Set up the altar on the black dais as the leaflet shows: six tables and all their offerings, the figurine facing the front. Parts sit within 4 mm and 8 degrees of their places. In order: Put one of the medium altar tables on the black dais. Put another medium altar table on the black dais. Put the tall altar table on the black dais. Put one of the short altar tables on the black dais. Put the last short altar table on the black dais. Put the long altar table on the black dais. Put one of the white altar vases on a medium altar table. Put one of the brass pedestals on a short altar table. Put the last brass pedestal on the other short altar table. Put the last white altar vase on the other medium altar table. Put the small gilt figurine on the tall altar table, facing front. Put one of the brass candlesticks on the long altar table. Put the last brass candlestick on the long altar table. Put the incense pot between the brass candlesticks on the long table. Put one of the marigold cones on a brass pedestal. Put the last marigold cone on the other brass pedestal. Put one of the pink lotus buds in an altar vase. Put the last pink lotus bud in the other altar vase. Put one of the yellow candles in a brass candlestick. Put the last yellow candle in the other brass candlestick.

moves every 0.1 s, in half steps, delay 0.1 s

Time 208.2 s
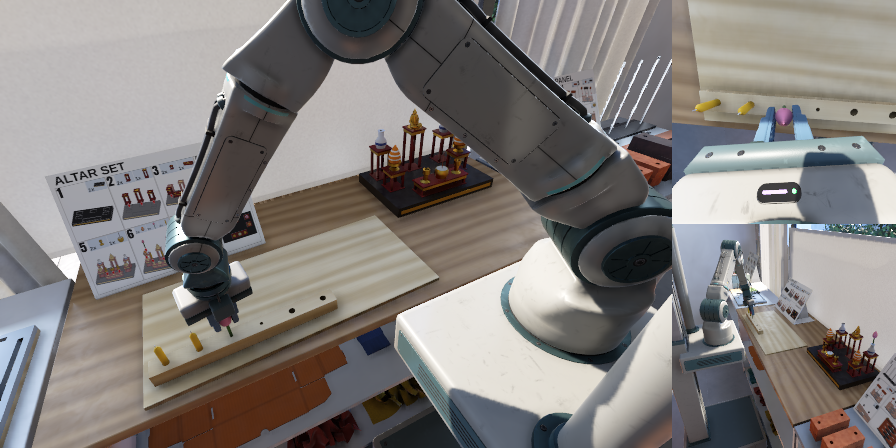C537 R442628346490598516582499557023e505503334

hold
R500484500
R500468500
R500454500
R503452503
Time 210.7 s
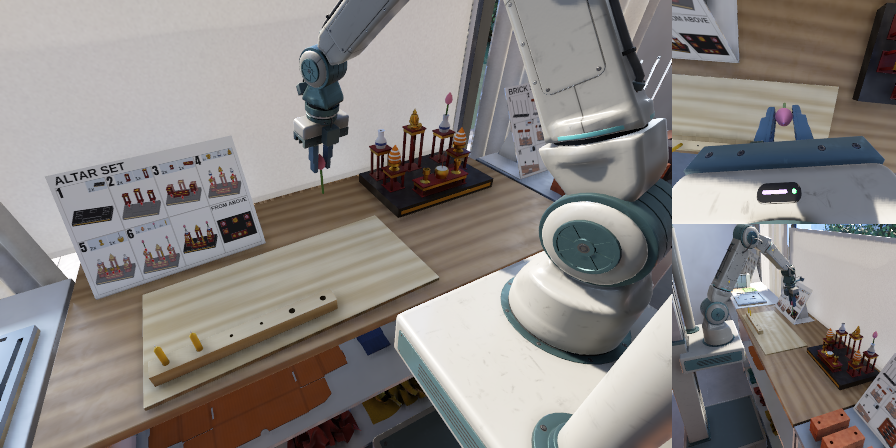C537 R488590427489598516582500557023e548483367

R555472598
R558472598
R558470598
R556470597
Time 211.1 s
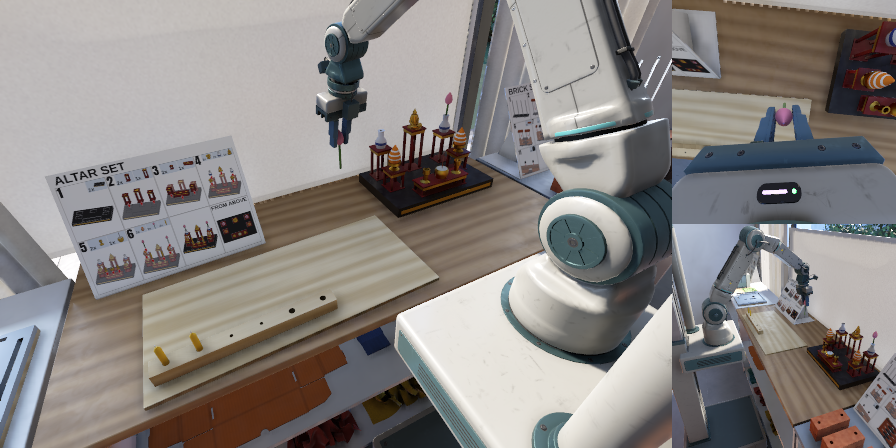C537 R500584446489598515582500557023e554486376

R556470597
R556472597
R555472598
R556474600
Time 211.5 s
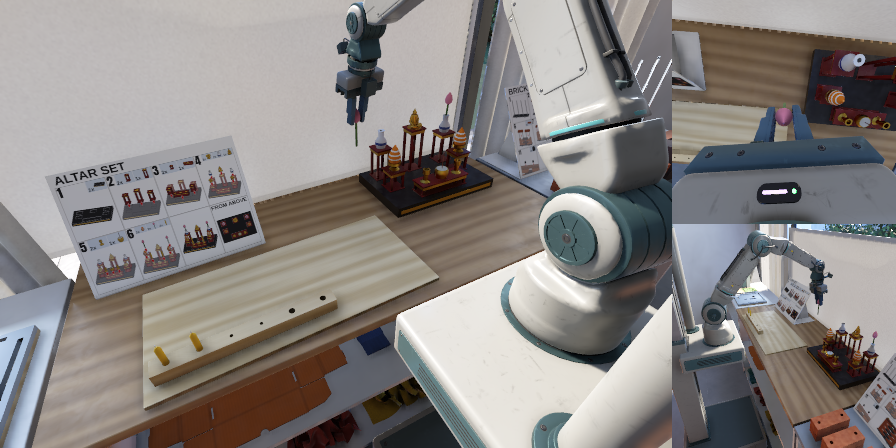C537 R511578466489598515582500557023e559491385

R558474598
R558478598
R553484594
R551494586
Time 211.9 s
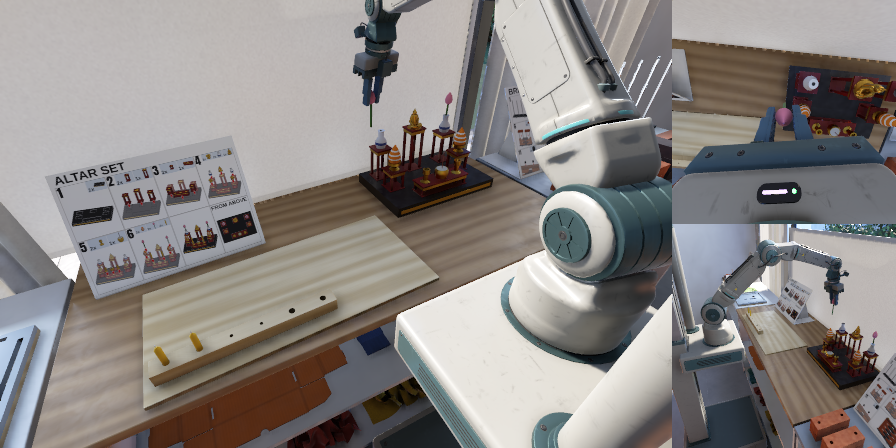C537 R523573486489598515582500557023e562500396

R536512560
R522526535503502500500
R506530514
R501524504
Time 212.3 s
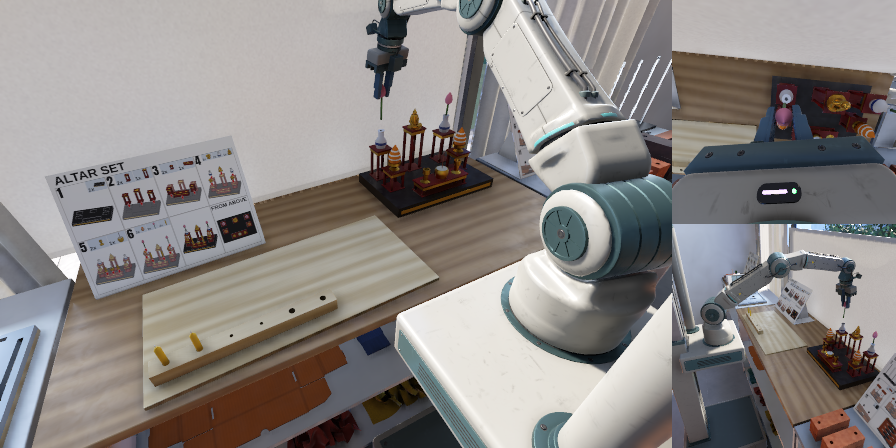C537 R530575499489598515582500557023e563512406

R500516500
hold
R500500500
hold
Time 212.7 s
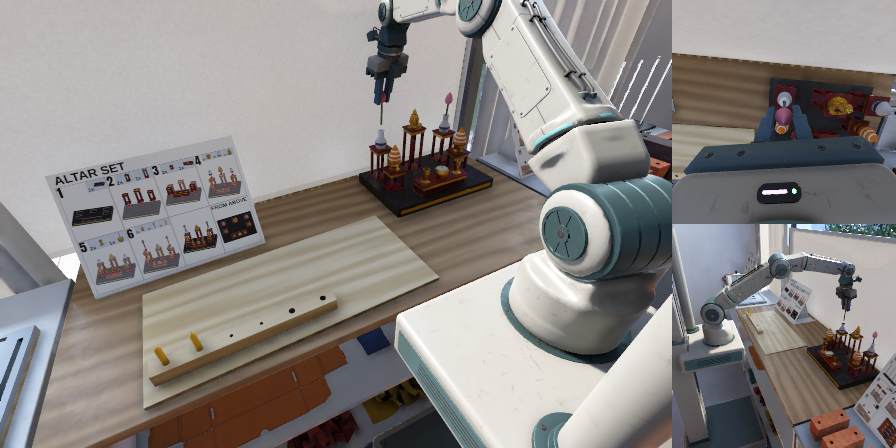C537 R530579500489598516582500557023e563512406

hold
R501508499
R500516497
R500520497
R500518500
